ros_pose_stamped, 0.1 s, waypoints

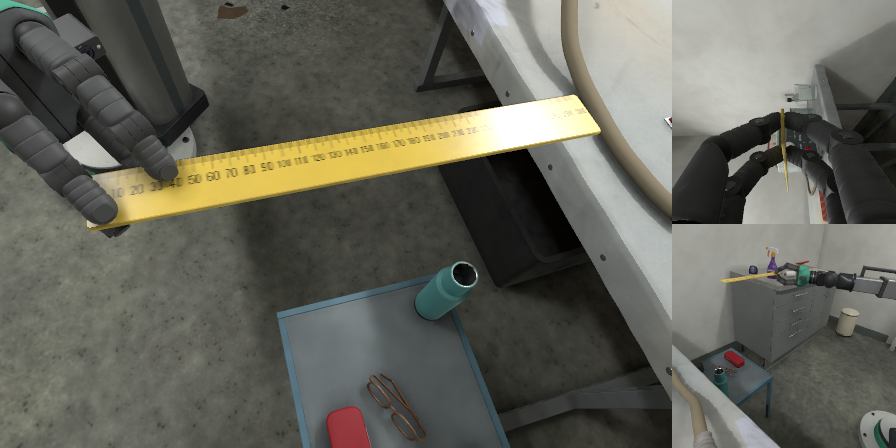R 325 868 1015, 19 98 0, 0 0 -100, 0, tips 18 -6 145, 18 5 146, -18 6 146, -18 -6 146. Camera 368 1009 1200, -40 -17 -90, -50 86 6
pose: {position: {x: 0.3254, y: 0.8685, z: 1.0149}, orientation: {x: -0.704, y: 0.068, z: -0.070, w: 0.703}}
gripper: {position: 0.0000}
thumb: {thumb_x: 0.0184, thumb_y: -0.0064, thumb_z: 0.1455}
index: {index_x: 0.0184, index_y: 0.0055, index_z: 0.1460}
middle: {middle_x: -0.0184, middle_y: 0.0062, middle_z: 0.1460}
ring: {ring_x: -0.0184, ring_y: -0.0057, ring_z: 0.1459}

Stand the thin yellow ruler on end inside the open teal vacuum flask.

pose: {position: {x: 0.3232, y: 0.8706, z: 1.0145}, orientation: {x: -0.706, y: 0.059, z: -0.075, w: 0.702}}
thumb: {thumb_x: 0.0184, thumb_y: 0.0243, thumb_z: 0.1241}
index: {index_x: 0.0184, index_y: -0.0385, index_z: 0.1080}
middle: {middle_x: -0.0184, middle_y: -0.0382, middle_z: 0.1094}
ring: {ring_x: -0.0184, ring_y: 0.0384, ring_z: 0.1095}
